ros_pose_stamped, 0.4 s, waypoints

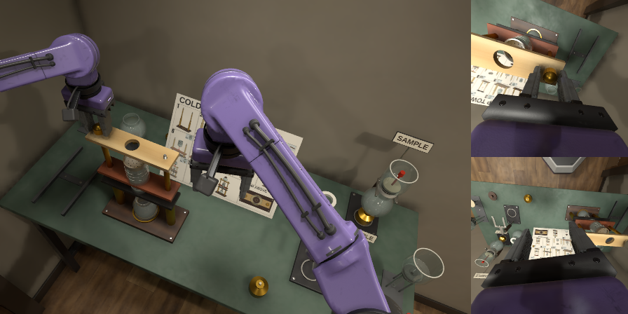R 431 -159 1203, 0 0 -100, -18 98 0, 74. L 564 187 1077, 0 0 -100, -3 100 0, 36. Base. Camera 105 -226 1729, 60 9 -79, 28 -95 11
right_pose: {position: {x: 0.4311, y: -0.1585, z: 1.2032}, orientation: {x: -0.090, y: 0.996, z: 0.000, w: 0.001}}
right_gripper: {position: 0.0738}
left_pose: {position: {x: 0.5639, y: 0.1866, z: 1.0770}, orientation: {x: -0.017, y: 1.000, z: 0.000, w: 0.001}}
left_gripper: {position: 0.0356}
base: {forward: 0.0000, left: 0.0000, turn_left: 0.000}

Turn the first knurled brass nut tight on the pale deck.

right_pose: {position: {x: 0.4312, y: -0.1587, z: 1.2031}, orientation: {x: -0.090, y: 0.996, z: 0.000, w: 0.001}}
left_pose: {position: {x: 0.5642, y: 0.1865, z: 1.0774}, orientation: {x: -0.487, y: 0.873, z: -0.003, w: 0.000}}
base: {forward: -0.0001, left: 0.0000, turn_left: 0.000}
